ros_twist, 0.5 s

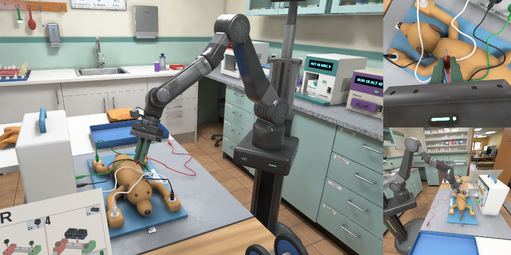R 611 -332 132, 50 -2 -87, -6 -100 -1, 11. Base. Camera 1307 224 583, -83 -42 -35, -46 89 2

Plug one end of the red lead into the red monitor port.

twist: {linear: {x: 0.022, y: -0.247, z: -0.009}, angular: {x: -0.01, y: -0.01, z: -0.62}}
gripper: {position: 0.000}
cmd_vel: {linear: {x: 0.000, y: 0.000}, angular: {z: 0.000}}
